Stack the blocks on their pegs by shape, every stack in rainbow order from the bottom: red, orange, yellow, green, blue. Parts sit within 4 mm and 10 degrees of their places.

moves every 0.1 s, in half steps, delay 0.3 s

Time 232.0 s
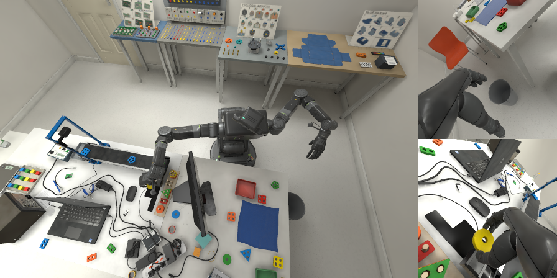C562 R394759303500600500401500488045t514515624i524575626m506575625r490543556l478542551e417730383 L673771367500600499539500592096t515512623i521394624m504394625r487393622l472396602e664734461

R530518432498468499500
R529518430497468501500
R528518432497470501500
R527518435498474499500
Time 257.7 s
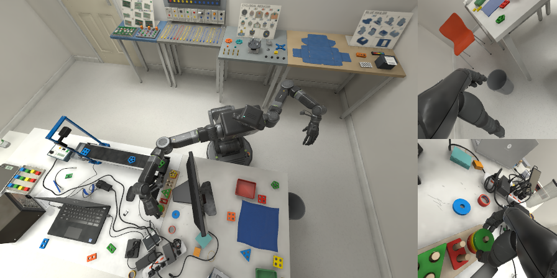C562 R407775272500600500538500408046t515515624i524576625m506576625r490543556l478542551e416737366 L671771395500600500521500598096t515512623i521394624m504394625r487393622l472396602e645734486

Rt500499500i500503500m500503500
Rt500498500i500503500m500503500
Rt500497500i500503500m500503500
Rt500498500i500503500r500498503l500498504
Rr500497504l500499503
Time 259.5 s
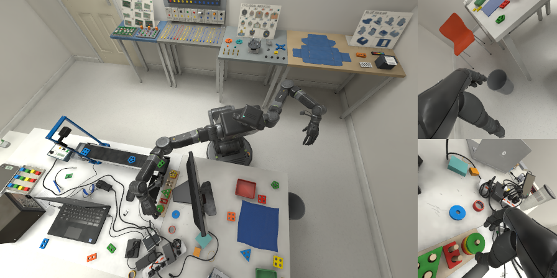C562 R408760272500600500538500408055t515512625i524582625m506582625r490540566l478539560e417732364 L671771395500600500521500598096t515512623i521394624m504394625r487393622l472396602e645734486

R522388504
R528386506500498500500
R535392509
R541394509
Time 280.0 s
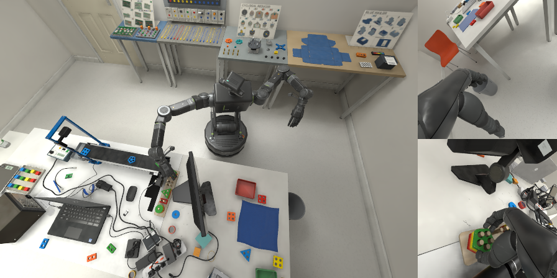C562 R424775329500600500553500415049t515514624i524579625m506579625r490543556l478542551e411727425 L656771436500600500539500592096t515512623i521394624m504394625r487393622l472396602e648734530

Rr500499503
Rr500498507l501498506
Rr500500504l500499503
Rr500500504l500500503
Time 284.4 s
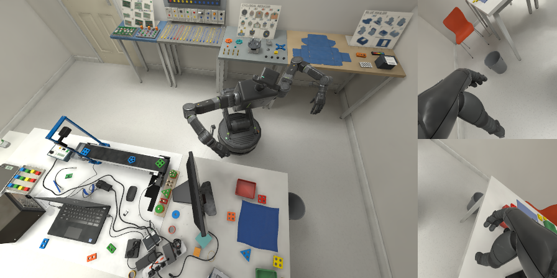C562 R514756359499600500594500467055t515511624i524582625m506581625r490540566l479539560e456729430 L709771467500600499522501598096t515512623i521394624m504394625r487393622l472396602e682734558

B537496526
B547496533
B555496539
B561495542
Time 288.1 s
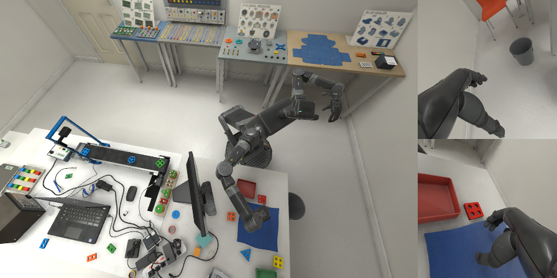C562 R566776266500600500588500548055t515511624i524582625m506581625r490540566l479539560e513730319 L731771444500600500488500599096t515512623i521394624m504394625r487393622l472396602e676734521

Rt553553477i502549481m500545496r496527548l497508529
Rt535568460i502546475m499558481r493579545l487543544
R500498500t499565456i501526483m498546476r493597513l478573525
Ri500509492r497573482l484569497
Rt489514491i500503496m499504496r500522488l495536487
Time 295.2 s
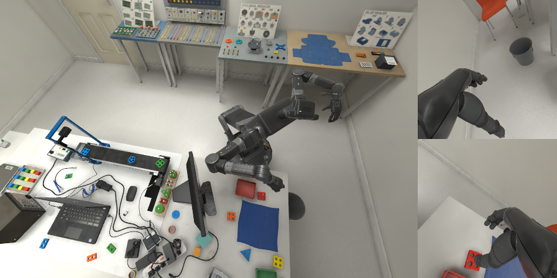C562 R588749306500600499594500467065t515507625i524587626m506587625r490540566l479539560e498735333 L731771444500600500488500599096t515512623i521394624m504394625r487393622l472396602e676734521

R521474534500514500500
R511488517502508501500
hold
hold
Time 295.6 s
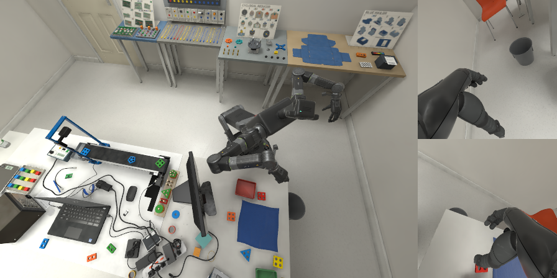C562 R594742315500600499588500452065t515507625i524587626m506587625r490540566l479539560e502729329 L731771444500600500488500599096t515512623i521394624m504394625r487393622l472396602e676734521

hold
hold
B496500497
B485501490
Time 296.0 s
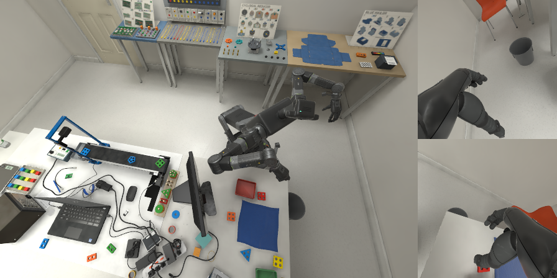C562 R594742316500600500587500450065t515507625i524587626m506587625r490540566l479539560e502728329 L731771444500600500488500599096t515512623i521394624m504394625r487393622l472396602e676734521

B469503480
B455505471
B447506465
B446507464
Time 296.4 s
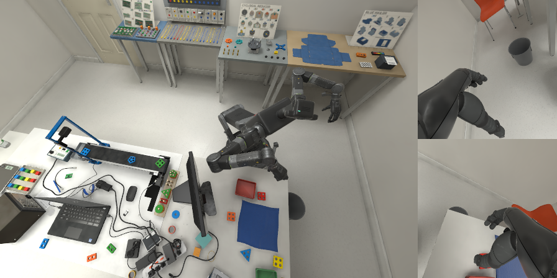C562 R588742320500600501585501448065t515507625i524587626m506587625r490540566l479539560e496728338 L728771444500600500491500600096t515512623i521394624m504394625r487393622l472396602e675734524

B451506467
B461504474
B475503483
hold
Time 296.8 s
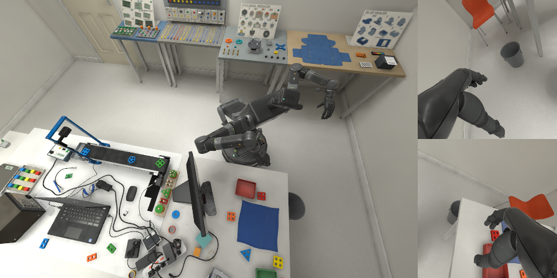C562 R567741345500600500580500439065t515507625i524587626m506587625r490540566l479539560e478728369 L719771453501600499501501600096t515512623i521394624m504394625r487393622l472396602e675734536

hold
hold
R499498502
hold
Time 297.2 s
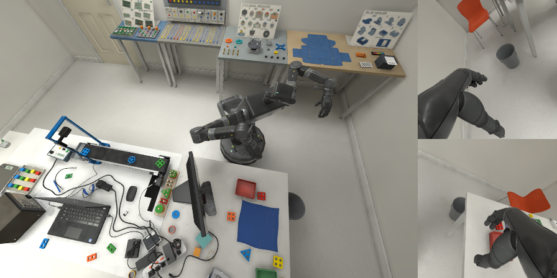C562 R562742350500600500578500437065t515507625i524587626m506587625r490540566l479539560e474728378 L717771455500600500504500600096t515512623i521394624m504394625r487393622l472396602e676734539

hold
hold
hold
R506510479500506500500
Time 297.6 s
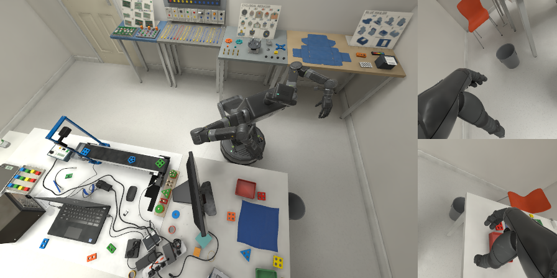C562 R562742351500600500578500437065t515507625i524587626m506587625r490540566l479539560e473728378 L717771455500600499504501600096t515512623i521394624m504394625r487393622l472396602e675734540

R511520455500514500500
R517530434500524500500
R520538424500532500500
R522538425500536500500
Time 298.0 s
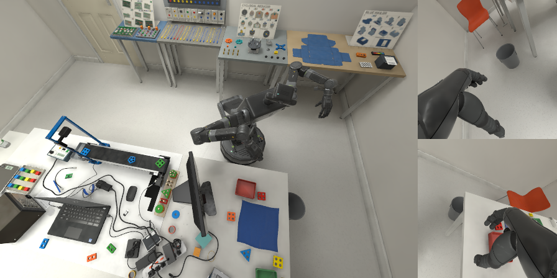C562 R563744346500600500575500433065t515507625i524587626m506587625r490540566l479539560e474727377 L717771455500600499504501600096t515512623i521394624m504394625r487393622l472396602e675734540

R520536431498536499500
R516532435498536499500
R515530439498536499500e532486467
R516532440498536499500e538488463
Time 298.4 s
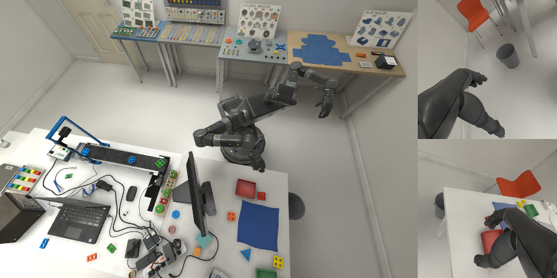C562 R568752330500600501556501417065t515507625i524587626m506587625r490540566l479539560e480723371 L717771454500600500504500600096t515512623i521394624m504394625r487393622l472396602e675734540

R516532442498536499500e542488463
R516532440499536502500
R517534438499538502500
R516534435498536499500
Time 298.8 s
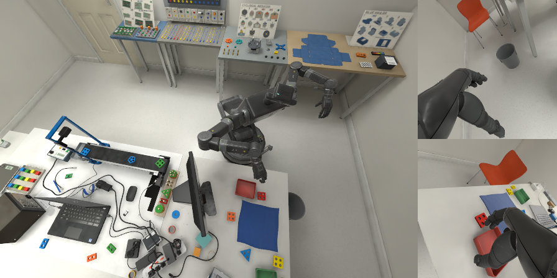C562 R571759317500600501532500405065t515507625i524587626m506587625r490540566l479539560e487720363 L717771454500600500504500600096t515512623i521394624m504394625r487393622l472396602e675734540

R516536435498536499500
R517538434498534499500
R516538435498528499500e555508463
R514530447498520499500
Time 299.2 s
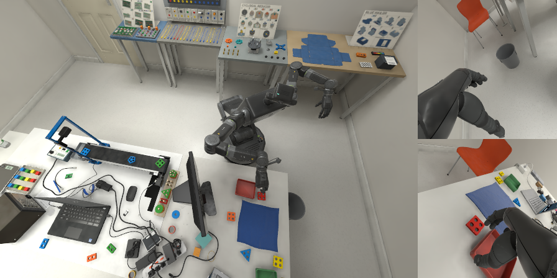C562 R575767303500600501505501400065t515507625i524587626m506587625r490540566l479539560e498717355 L717771454500600500504500600096t515512623i521394624m504394625r487393622l472396602e675734540

R510522461500514500500
R505508482
R500502496
R497498501
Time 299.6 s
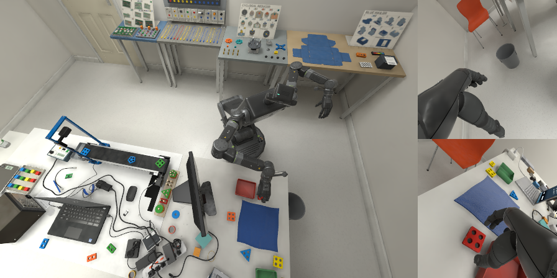C562 R578774291500600501489501401065t515507625i524587626m506587625r490540566l479539560e508718349 L717771454500600500504500600096t515512623i521394624m504394625r487393622l472396602e675734540

hold
hold
hold
R499512502497500501500
R499528502
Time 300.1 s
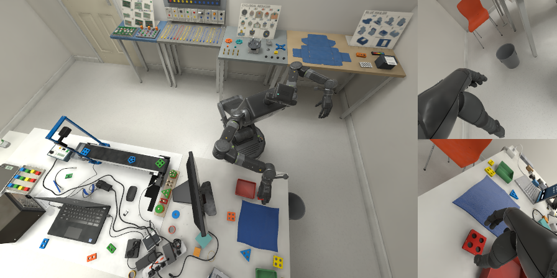C562 R578775291500600501488501401065t515507625i524587626m506587625r490540566l479539560e509718349 L717771454500600500504500600096t515512623i521394624m504394625r487393622l472396602e675734540

R499536502
R497536501
R497528501
R499520502
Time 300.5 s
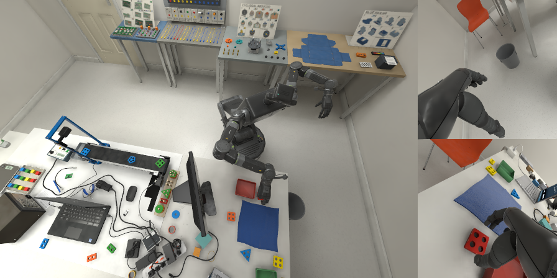C562 R578780291499600500488500401065t515507625i524587626m506587625r490540566l479539560e509720348 L717771454500600500504500600096t515512623i521394624m504394625r487393622l472396602e675734540

R499512502
R499506502
hold
hold
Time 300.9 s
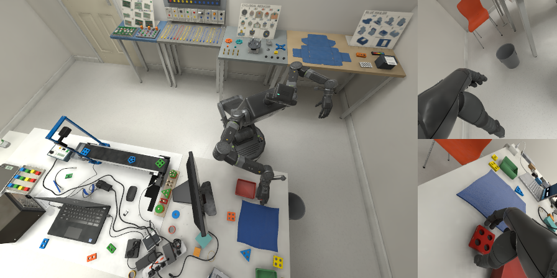C562 R578785291499600500488500401065t515507625i524587626m506587625r490540566l479539560e510721347 L717771454500600500504500600096t515512623i521394624m504394625r487393622l472396602e675734540

R497498501501500498500t500502500i500498500m500497500
Rt500507500i500492500m500491500
Rt500511500i500489500m500488500
Rt500511500i500489500m500488500
Rt500505500i500495500m500495500
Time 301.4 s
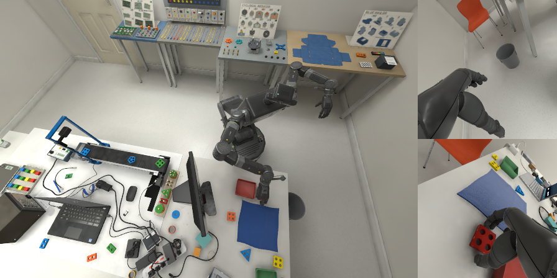C562 R578785291500600500488500401060t515509625i524584626m506584625r490540566l479539560e509722347 L717771454500600500504500600096t515512623i521394624m504394625r487393622l472396602e675734540

Ri500499499m500498499r500500499l500500499
Rt501511498i499497499m500496498r500500497l500500497
Rt501517497i499493499m500494498l501500497
Rt501515497r500500497l501501497
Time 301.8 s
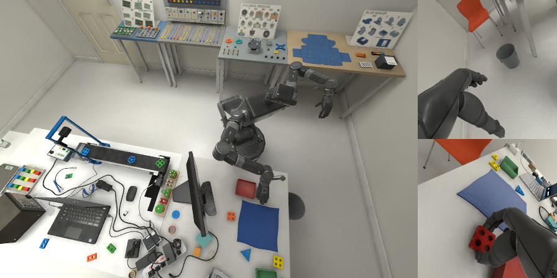C562 R578785291500600500488500401049t515513625i524577626m507577626r490540566l479539560e509722347 L717771454500600500504500600096t515512623i521394624m504394625r487393622l472396602e675734540

Rt501516498i499490499m499491498r500500497l501501497
Rr500500497
Rr500500497l500500498
hold
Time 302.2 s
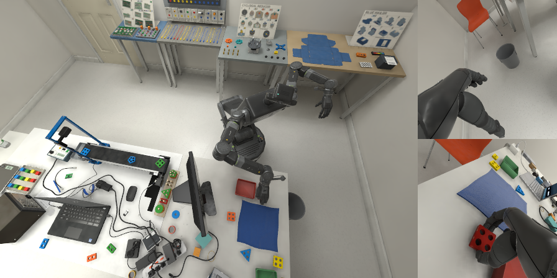C562 R578785291500600500488500401048t515515624i524577625m507577625r490540562l479540556e509722347 L717771454500600500504500600096t515512623i521394624m504394625r487393622l472396602e675734540

Rt501517498i500492499r500501497l500500498
hold
R497498501
Rr499501498l500501499
hold
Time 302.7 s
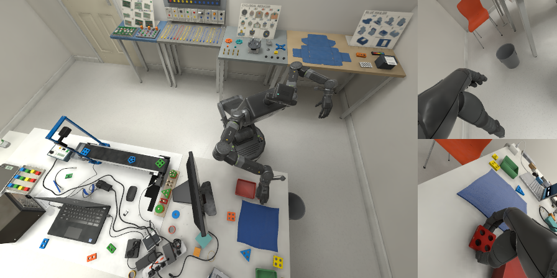C562 R578785291500600500488500401047t515514624i524577625m506576625r491541558l479540553e509722347 L717771454500600500504500600096t515512623i521394624m504394625r487393622l472396602e675734540

hold
R499482502r500502499l500501499
R499464502
R499436502e495484507
R497416501
R498404499500502500500
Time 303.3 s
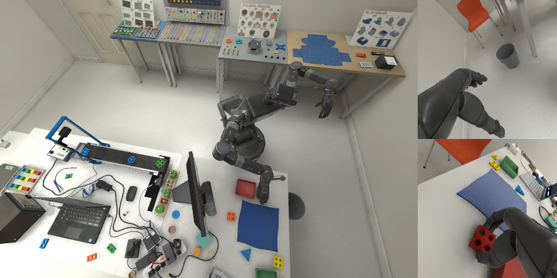C562 R578783291500600500488500401047t515514624i524577625m506576625r490543556l478542551e509720348 L717771454500600500504500600096t515512623i521394624m504394625r487393622l472396602e675734540

R497410501
R499428502
R499448502
R497472501
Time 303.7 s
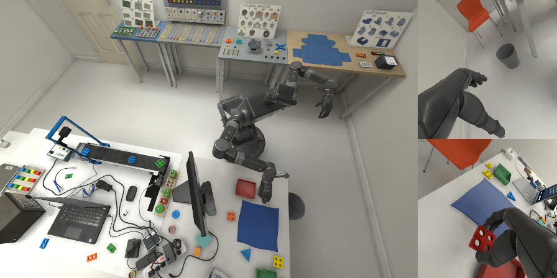C562 R578766291500600500487500401047t515514624i524577625m506576625r490543556l478542551e509714350 L717771454500600500504500600096t515512623i521394624m504394625r487393622l472396602e675734540

hold
hold
hold
B500499496
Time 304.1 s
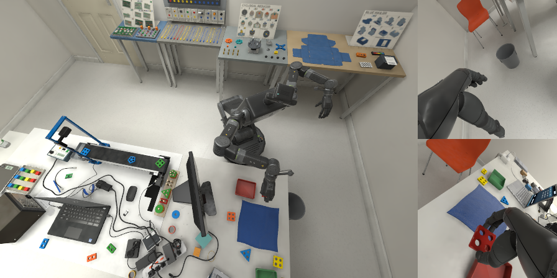C562 R578757291500600500487500401047t515514624i524577625m506576625r490543556l478542551e509711351 L717771454500600500504500600096t515512623i521394624m504394625r487393622l472396602e675734540

B501497484
B501495467
B502492451
B502490440
B503489434
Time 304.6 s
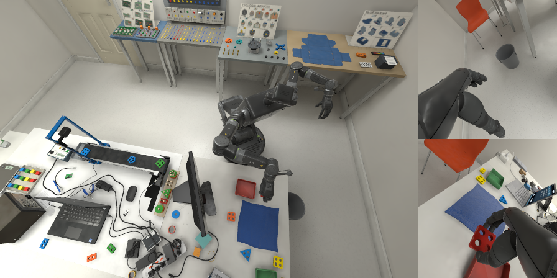C562 R572757291500600500484500401047t515514624i524577625m506576625r490543556l478542551e503711354 L717771450500600499507501600096t515512623i521394624m504394625r487393622l472396602e678734535

B502489434
B502490439
R501496503 B502491447
B502494462
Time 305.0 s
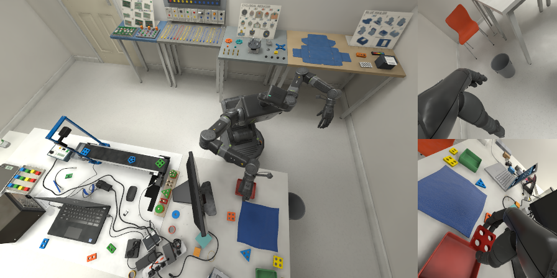C562 R537757293500600500467500406047t515514624i524577625m506576625r490543556l478542551e480711369 L707771424500600500525500597096t515512623i521394624m504394625r487393622l472396602e685734513

Rt500517498m501492499 B501497480
hold
hold
hold
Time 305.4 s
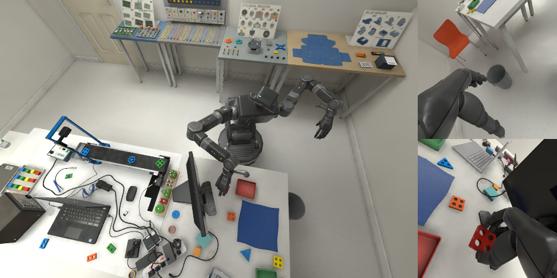C562 R510757300501600500454500411047t515514624i524577625m506576625r490543556l478542551e467711380 L698771405500600500538500593096t515512623i521394624m504394625r487393622l472396602e688734499

hold
hold
R499472504
R499442504
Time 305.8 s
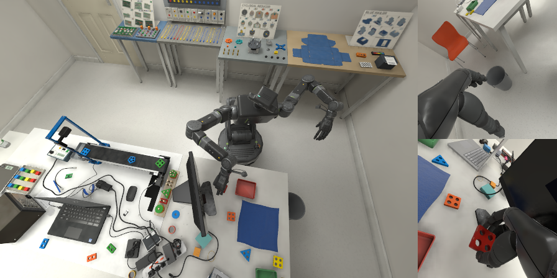C562 R510757300500600500454500411047t514514625i524577625m507577626r490543556l478542551e467711380 L698771405500600500538500592096t515512623i521394624m504394625r487393622l472396602e688734499

R498412506500498500500
R495396507t502517498i498492499m499491498
R490390509500498500500e514466509
R488388510500496500500e514468509
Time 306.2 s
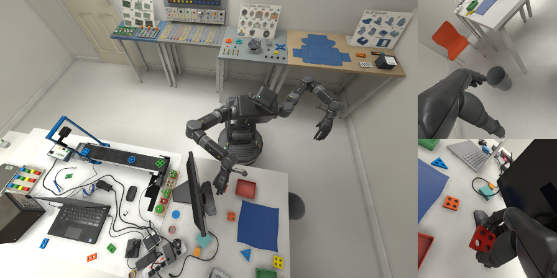C562 R510749300500600500454500411047t514514625i524577625m507577626r490543556l478542551e468707381 L698771405500600500538500592096t515512623i521394624m504394625r487393622l472396602e688734499

R482388514e515466512
R478388517500498500500
R473390520500496500500
R468392522
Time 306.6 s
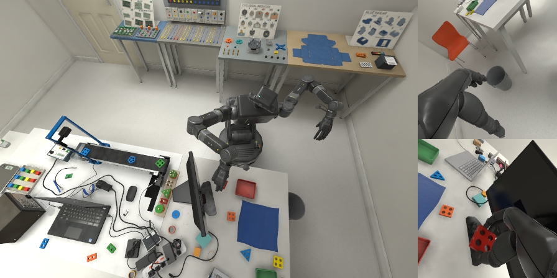C562 R508726302500600500456500410047t515514625i523577626m507577626r490543556l478542551e471699383 L698771405500600500538500592096t515512623i521394624m504394625r487393622l472396602e688734499

R460398526499496502500
R451400526
R443406527500496500500
R431416529500496500500
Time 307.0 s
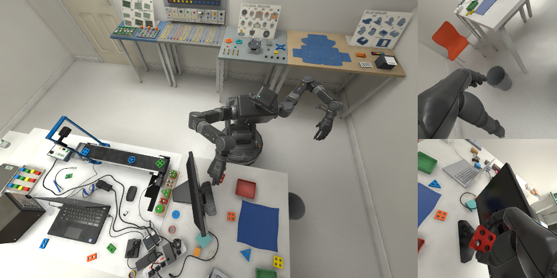C562 R502703306500600500458500409047t515514625i523577626m507577626r490543556l478542551e475691387 L698771405500600500538500592096t515512623i521394624m504394625r487393622l472396602e688734499

R418430529500496500500
R410446528
R401466524499496502500
R392484521499496502500
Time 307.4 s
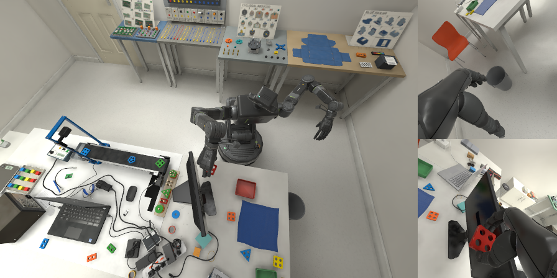C562 R489684312500600500461500408047t515514625i523577626m507577626r490543556l478542551e478685391 L698771405500600500538500592096t515512623i521394624m504394625r487393622l472396602e688734499

R389510516500496500500
R393530511500496500500e461530507
R402546505499496502500
R408558501499496502500
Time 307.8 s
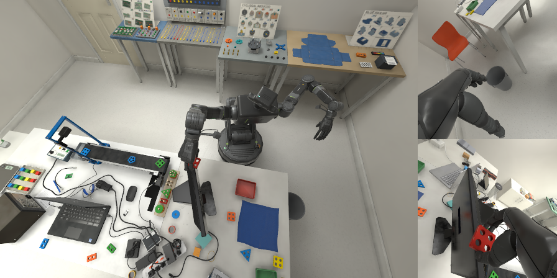C562 R467678316500600500464500407047t515514625i523577626m507577626r490543556l478542551e475685394 L698771405500600499538500592096t515512623i521394624m504394625r487393622l472396602e688734499

R416570500500496500500
R426578498
R431586495498496499500
R440590494
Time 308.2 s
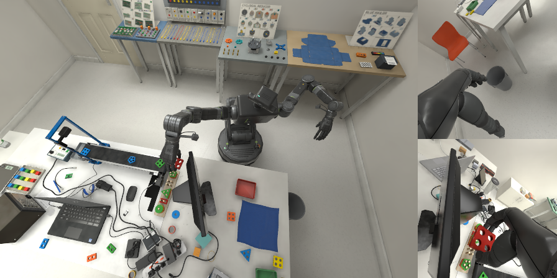C562 R446689317500600500467500406047t515514625i523577626m507577626r490543556l478542551e465694396 L698771405500600499538500592096t515512623i521394624m504394625r487393622l472396602e688734499

R446594495500496500500
R453596495
R459598495500496500500
R465600495
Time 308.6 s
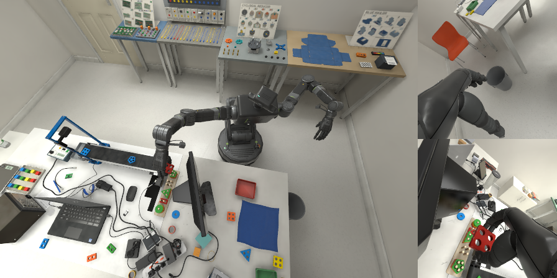C562 R432709316500600500469500405047t515514625i523577626m507577626r490543556l478542551e455706400 L697771405500600499538500592096t515512623i521394624m504394625r487393622l472396602e688734499

R470604495497498501500
R476606495497498501500
R482608497500496500500e478554517
R486604497
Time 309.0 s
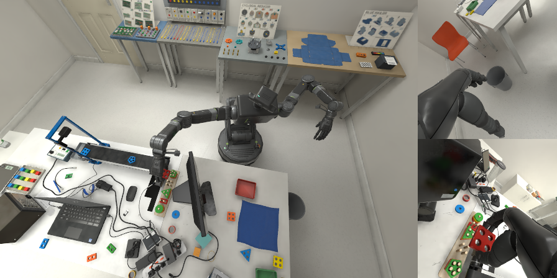C562 R424731314500600500472500404047t515514625i523577626m507577626r490543556l478542551e448718405 L697771405500600499538500592096t515512623i521394624m504394625r487393622l472396602e688734499

R490600498
R494588500498498499500
R497570501
R499548502
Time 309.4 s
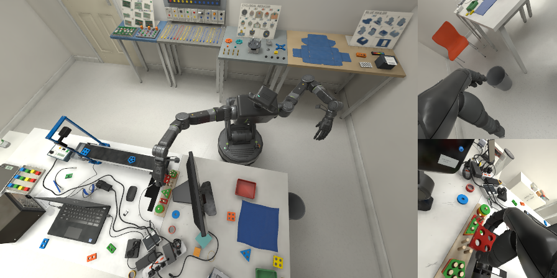C562 R419754313500600501473500404047t515514625i523577626m507577626r490543556l478542551e445728409 L697771405500600499538500592096t515512623i521394624m504394625r487393622l472396602e688734499

R502522501
hold
hold
hold
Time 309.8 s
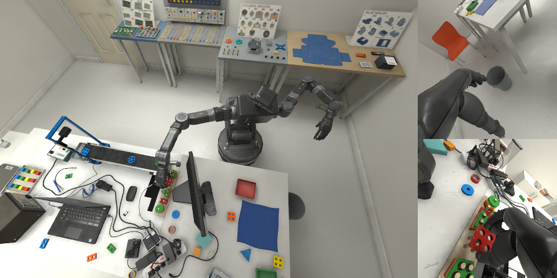C562 R419768313500600500474500403047t515514625i523577626m507577626r490543556l478542551e444731411 L697771405500600499538500592096t515512623i521394624m504394625r487393622l472396602e688734499

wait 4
R503498499500498500500
R503500497500496500500
R503502497500496500500t500517497i500492499m499491497
R503504499
R502506501
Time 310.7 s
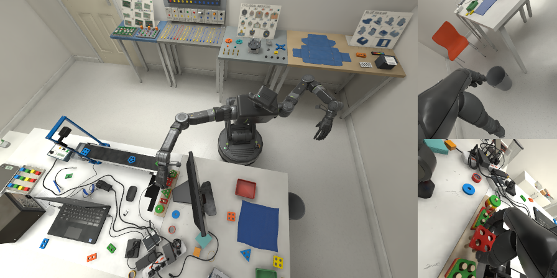C562 R419769313500600500476500403047t515514625i523577626m507577626r490543556l478542551e444731411 L697771405500600499538500592096t515512623i521394624m504394625r487393622l472396602e688734499

R499506502
R499506502
R502508501
R502508501
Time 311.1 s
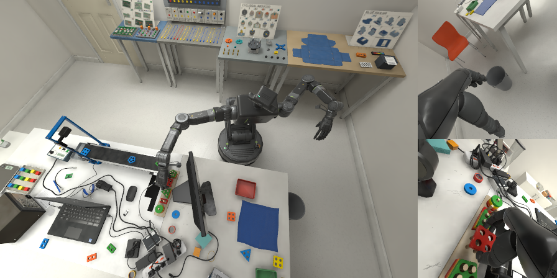C562 R419770313500600500477500403047t514514624i524577626m506576625r490543556l478542551e444731411 L697771405500600499538500592096t515512623i521394624m504394625r487393622l472396602e688734499

R502506501
R500504500
hold
hold
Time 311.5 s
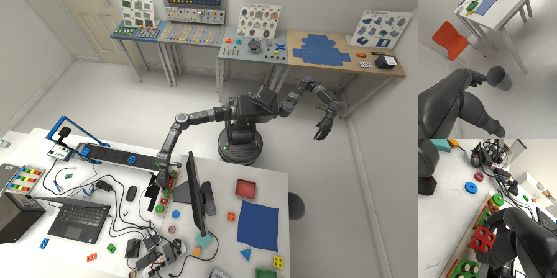C562 R419772313500600500477500403047t514514624i524577626m506576625r490543556l478542551e444732411 L697771405500600499538500592096t515512623i521394624m504394625r487393622l472396602e688734499

hold
Rt501508499i500496499m500496499
Rt500501500i500499500m500499500
Rt500499500i500501500m500501500
R501496503t500499500i500502500m500502500
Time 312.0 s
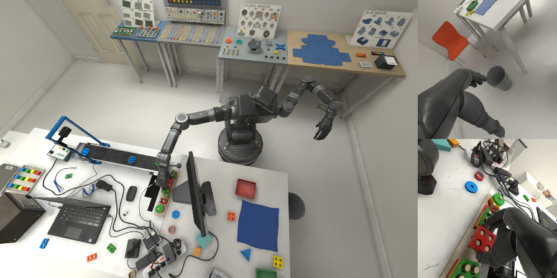C562 R419773313500600500477500403048t514514624i524577625m506576625r490543556l478542551e444732411 L697771405500600499538500592096t515512623i521394624m504394625r487393622l472396602e688734499

Rt500499500i500503500m500502500
Rt500498500i500503500m500503500
Rt500497500i500503500m500503500
R502494501t500499500m500503500r500498504l500498504
